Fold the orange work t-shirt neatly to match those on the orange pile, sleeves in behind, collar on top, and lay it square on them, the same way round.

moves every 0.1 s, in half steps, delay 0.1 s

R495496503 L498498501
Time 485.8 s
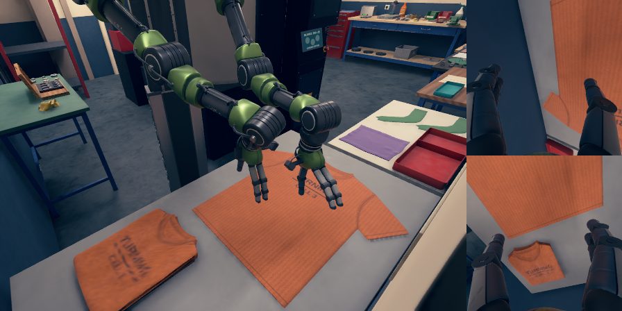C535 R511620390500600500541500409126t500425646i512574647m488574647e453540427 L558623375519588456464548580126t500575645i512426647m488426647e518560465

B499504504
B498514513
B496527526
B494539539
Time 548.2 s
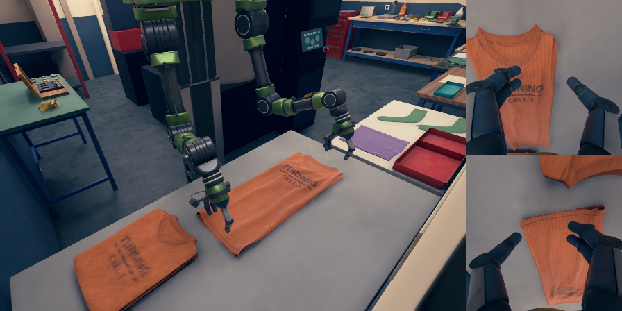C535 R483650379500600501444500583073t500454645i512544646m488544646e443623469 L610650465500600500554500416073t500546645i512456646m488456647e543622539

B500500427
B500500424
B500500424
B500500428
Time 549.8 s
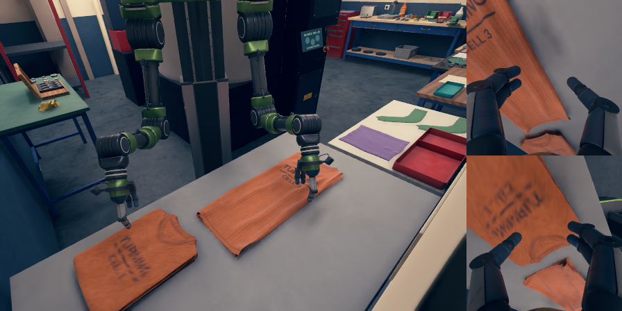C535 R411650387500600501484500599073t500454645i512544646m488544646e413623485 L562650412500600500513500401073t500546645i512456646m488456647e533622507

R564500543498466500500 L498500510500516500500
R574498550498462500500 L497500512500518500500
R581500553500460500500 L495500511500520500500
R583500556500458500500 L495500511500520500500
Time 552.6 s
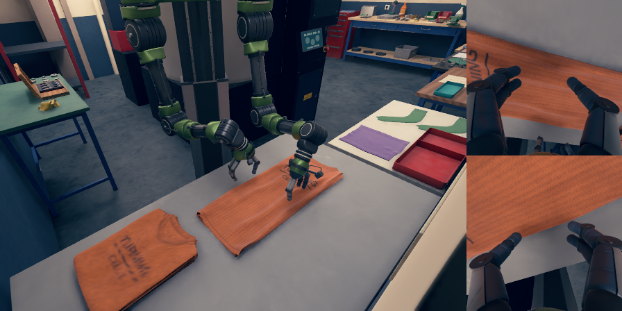C535 R510663451500600500408500461073t500454645i512544646m488544646e431625500 L558663423500600500433500426073t500546645i512456646m488456647e533624513

R576532552500460498500 L495532511500520500500
R568532548500462498500 L493532511500518500500
R548522533500474500500 L494522507
R526512519 L495512505
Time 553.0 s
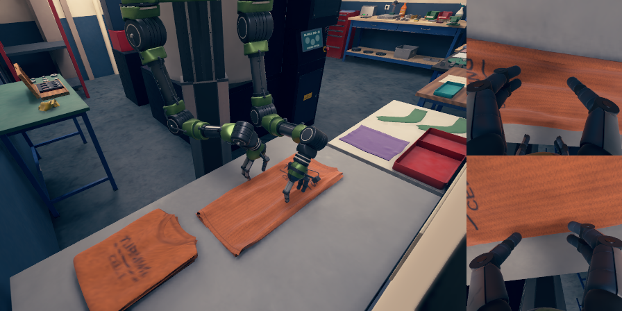C535 R523668459500600500419500441073t500454645i512544646m488544646e438623498 L557668424500600500425500434073t500546645i512456646m488456647e533624513

hold
R500500502500498498500
R498498501
hold
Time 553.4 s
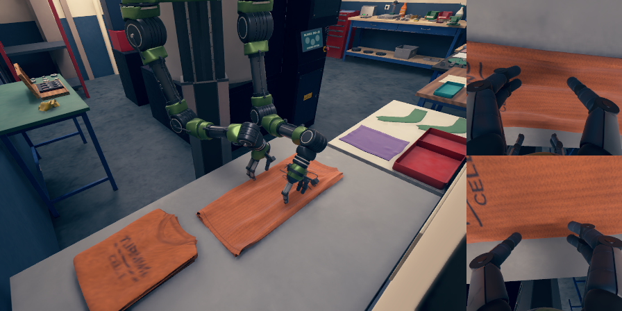C535 R526670462500600500423500436073t500454645i512544646m488544646e441622498 L557670425500600500423500436073t500546645i512456646m488456647e533624514

hold
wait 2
R496498499 L498496500
L496496499
hold
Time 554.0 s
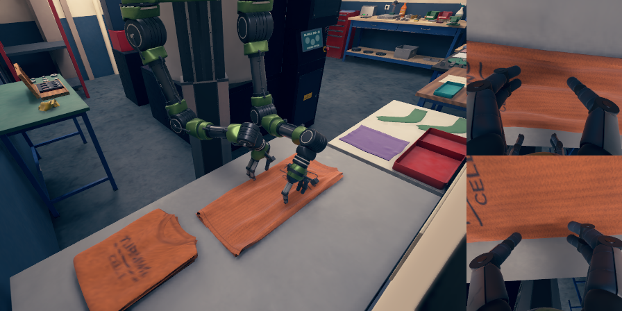C535 R526670461500600500423500436073t500454645i512544646m488544646e441622498 L557670425500600500423500436073t500546645i512456646m488456647e533624514

hold
hold
R498516501 L500514502
R500530502 L500530502
R500542502 L500542502
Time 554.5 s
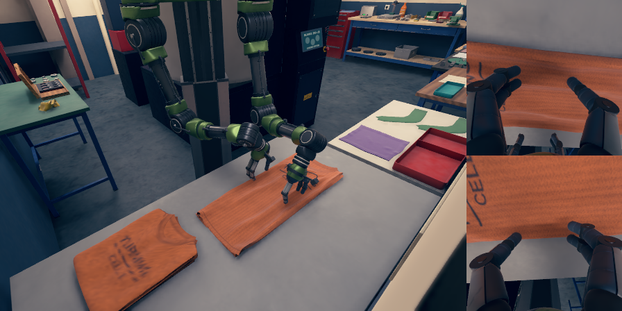C535 R526670461500600500423500436073t500454645i512544646m488544646e441622498 L557670424500600500423500436073t500546645i512456646m488456647e533624513

R500542502 L500542502
R498538501 L500538502
R498534501 L500532502
R498526501 L498526501
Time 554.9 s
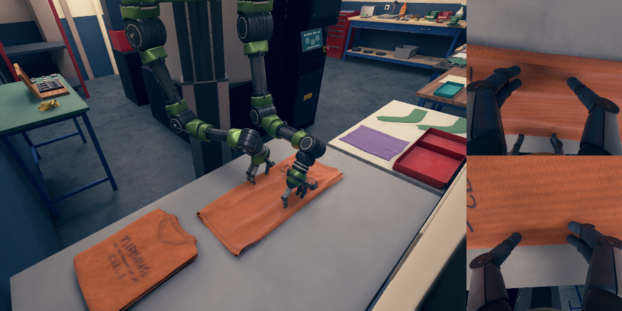C535 R526677461500600500423500436073t500454645i512544646m488544646e440622498 L557677424500600500423500436073t500546645i512456646m488456647e533624514

R498520501 L498518501
L498512501
hold
hold
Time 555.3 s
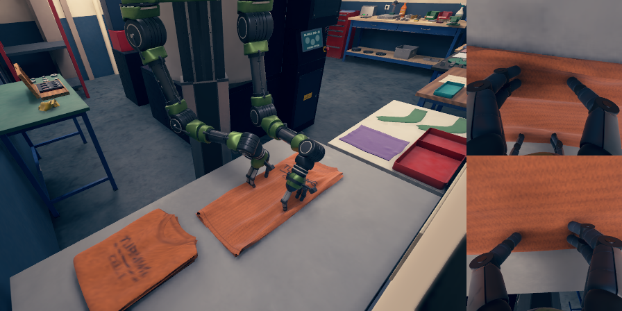C535 R526681461500600500423500436073t500454645i512544646m488544646e440622498 L557681424500600500423500436073t500546645i512456646m488456647e533624514

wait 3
R500500502
R500502502 L498500501500502500500
R500504502 L498504501
R498506501 L498506501
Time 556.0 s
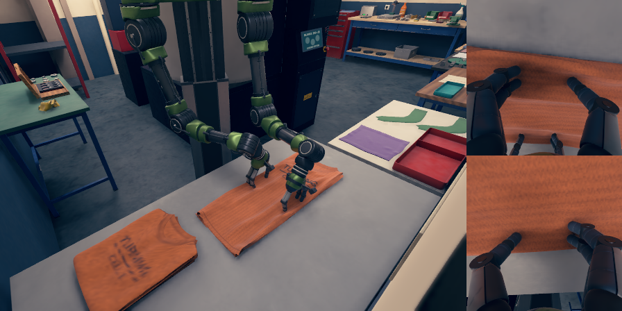C535 R526681461500600500423500436073t500454645i512544646m488544646e440622498 L557681424500600500423500436073t500546645i512456646m488456647e533624514

R498508501 L498508501
R498510501
L498506501
hold
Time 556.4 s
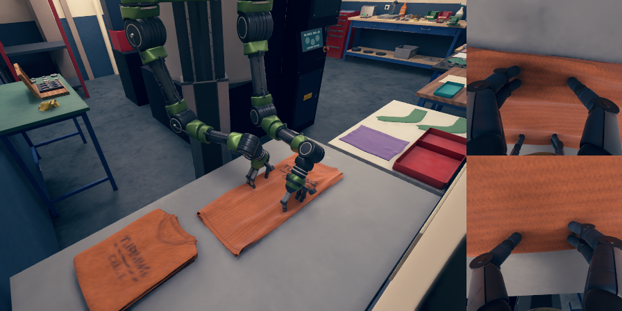C535 R526682461500600500423500436073t500455645i512545646m488545646e441622498 L557682424500600500423500436073t500546645i512455646m488455647e533624514

R498506501i500499501
hold
Rm500499501 Li500501500m500501500
hold
Lt500500501
R498506501
hold
Li500501501
Ri500498500
L500506502500500500500
Rt500502500m500498500 Lt500499499i500502500m500503500
Rt500505500i500495500m500495500 Lt500496499i500505500m500505500
Lm500505500
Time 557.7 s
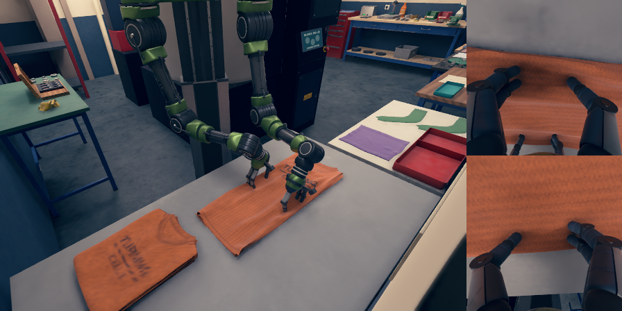C535 R526682461500600499423500436072t500455645i512544647m488544647e441622498 L557682424500600500423500436073t500545646i512455647m488456646e533624513

R498504501t500505500i500495500m500495500 Lt500495500i500505500m500505500
Rt500505500i500495500m500495500 L497504503t500495500i500505500m500505500
R498506501t500505500i500495500m500495500 Lt500495500i500505500m500505500
Rt500505500i500495500m500495500 Lt500495500i500505500m500505500
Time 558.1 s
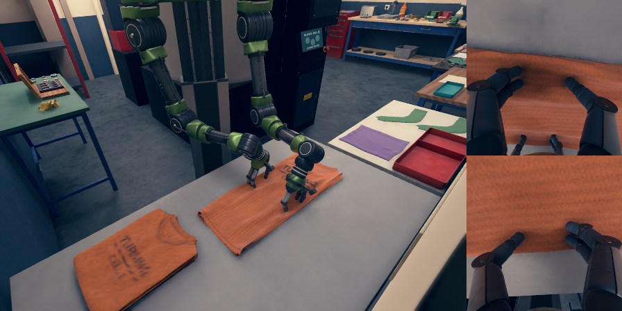C535 R526682461500600500423500436064t500460645i512541646m488541646e441622497 L557682424501600500423501436065t500541645i512459646m488459646e533624513

Rt500505500i500495500m500495500 L497506503t500495500i500505500m500505500
Rt500505500i500495500m500495500 Lt500495500i500505500m500505500
Rt500505500i500495500m500495500 L498506501t500495500i500505500m500505500
Rt500505500i500495500m500495500 Lt500495500i500505500
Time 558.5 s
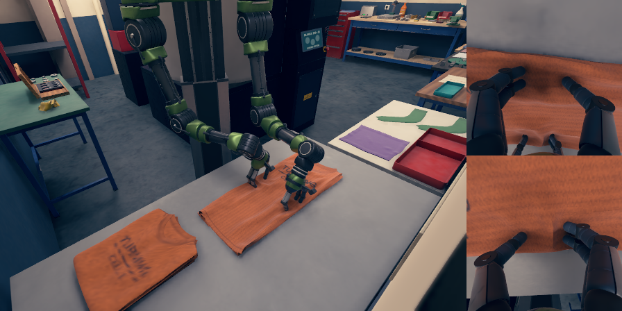C535 R526682461500600500423500436056t500464645i512537646m488537646e441622497 L557682424501600500423500436056t500537645i512463646m488463646e533624514

Rt500505500i500495500m500495500 Lt500495500i500505500m500505500
Rt500505500m500495500 Li500505500
Rt500505500i500495500 Lt500496500m500504500
Rt500505500m500496500 Lt500496500i500504500m500504500
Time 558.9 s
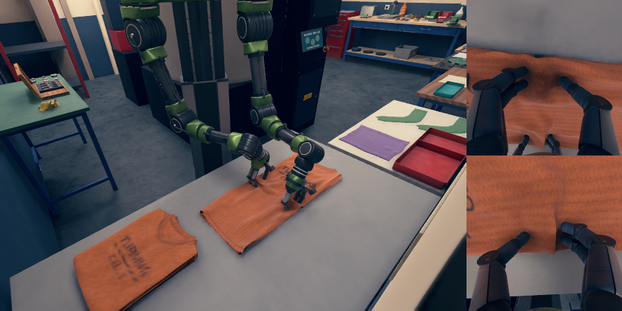C535 R526682461500600500423500436047t500469645i512533646m488532646e441622497 L557682424500600500423500436048t500532645i512467646m488467646e533624513

Rt500505500i500496500m500496500 Lt500496500i500504500m500504500
Rt500505500i500496500m500496500 L499504504t500496500i500504500m500504500
Rt500505500i500496500m500496500 Lt500496500i500504500m500504500
Rt500505500i500496500m500496500 Lt500496500i500504500m500504500
